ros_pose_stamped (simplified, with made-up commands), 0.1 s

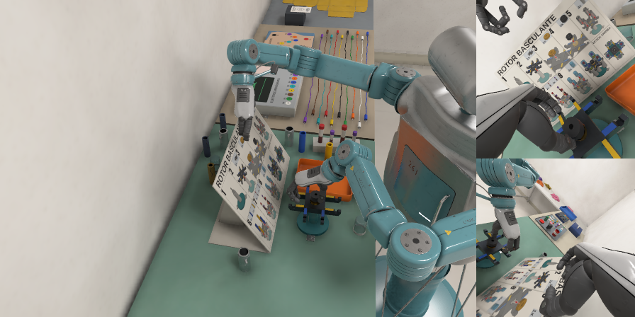R 546 -272 301, -1 0 -100, 45 89 -1, 24, tips 16 19 106, 17 74 108, 6 44 74. L 428 -118 135, 0 0 -100, -86 51 0, 50, tips 18 -8 125, 24 -73 126, 6 -73 126. Base. Camera 826 559 1020, -21 -70 -68, -94 33 -6
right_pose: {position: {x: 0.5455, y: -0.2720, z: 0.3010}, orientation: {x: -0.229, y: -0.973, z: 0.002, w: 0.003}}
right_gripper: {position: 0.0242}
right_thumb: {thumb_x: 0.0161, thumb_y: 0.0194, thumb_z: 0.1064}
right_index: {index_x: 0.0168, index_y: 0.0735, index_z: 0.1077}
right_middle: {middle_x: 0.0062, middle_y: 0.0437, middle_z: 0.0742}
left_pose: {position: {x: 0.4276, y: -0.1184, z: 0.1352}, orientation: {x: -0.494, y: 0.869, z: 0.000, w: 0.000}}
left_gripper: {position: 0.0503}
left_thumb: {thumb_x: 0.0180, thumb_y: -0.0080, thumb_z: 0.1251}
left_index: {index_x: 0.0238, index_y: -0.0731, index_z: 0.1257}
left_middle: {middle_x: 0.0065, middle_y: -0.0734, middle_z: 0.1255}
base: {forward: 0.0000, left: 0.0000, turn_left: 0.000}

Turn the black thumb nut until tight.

right_pose: {position: {x: 0.5463, y: -0.2728, z: 0.3012}, orientation: {x: -0.229, y: -0.973, z: 0.002, w: 0.003}}
right_middle: {middle_x: 0.0062, middle_y: 0.0437, middle_z: 0.0736}
left_pose: {position: {x: 0.4362, y: -0.1432, z: 0.1352}, orientation: {x: -0.494, y: 0.869, z: -0.001, w: 0.001}}
left_gripper: {position: 0.0409}
left_thumb: {thumb_x: 0.0130, thumb_y: -0.0180, thumb_z: 0.1241}
base: {forward: 0.0001, left: 0.0001, turn_left: 0.000}
